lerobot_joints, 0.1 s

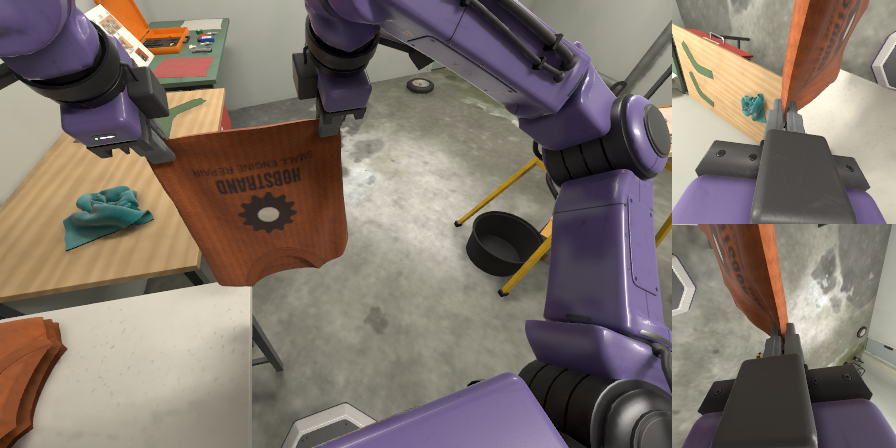R joints 115 37 109 104 -36 -138 30, 473 -121 446, 47 -1 -88, 88 -1 47, 8. L joints 163 29 53 103 -27 -87 -10, 475 106 448, 47 -1 -88, -88 1 -47, 8. Torso joints 737. Base. Head -17 50. Camera 120 -25 650, 62 -19 -76, -30 -95 0
{"right_j1.pos": 115.3, "right_j2.pos": 37.0, "right_j3.pos": 109.0, "right_j4.pos": 103.7, "right_j5.pos": -35.7, "right_j6.pos": -138.0, "right_j7.pos": 29.5, "right_grip.pos": 9, "left_j1.pos": 163.4, "left_j2.pos": 28.5, "left_j3.pos": 53.0, "left_j4.pos": 102.6, "left_j5.pos": -27.5, "left_j6.pos": -87.0, "left_j7.pos": -9.6, "left_grip.pos": 9, "t1.pos": 737.4, "forward.pos": 0.0, "left.pos": 0.0, "turn_left.pos": 0.0, "pan.pos": -17.3, "tilt.pos": 49.8}

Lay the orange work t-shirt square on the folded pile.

{"right_j1.pos": 115.5, "right_j2.pos": 36.7, "right_j3.pos": 109.0, "right_j4.pos": 103.4, "right_j5.pos": -35.5, "right_j6.pos": -138.0, "right_j7.pos": 29.5, "right_grip.pos": 8, "left_j1.pos": 163.1, "left_j2.pos": 29.3, "left_j3.pos": 53.5, "left_j4.pos": 102.8, "left_j5.pos": -27.9, "left_j6.pos": -87.5, "left_j7.pos": -9.3, "left_grip.pos": 8, "t1.pos": 736.9, "forward.pos": 11.0, "left.pos": 0.3, "turn_left.pos": 3.4, "pan.pos": -17.2, "tilt.pos": 49.9}
